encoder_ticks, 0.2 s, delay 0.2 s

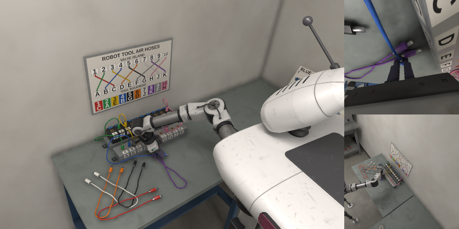R joints 21 101 -116 86 -84 95 -14, 754 59 19, -13 -50 -86, 96 -26 1, 12. Torso joints 619. Base. Camera -142 542 1025, 69 -41 -60, -47 -88 6
2284,3198,727,3023,1093,3132,1889,12,619,0,0,2048

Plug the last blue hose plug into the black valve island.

2318,3229,769,3041,1131,3136,1907,0,619,0,0,2048
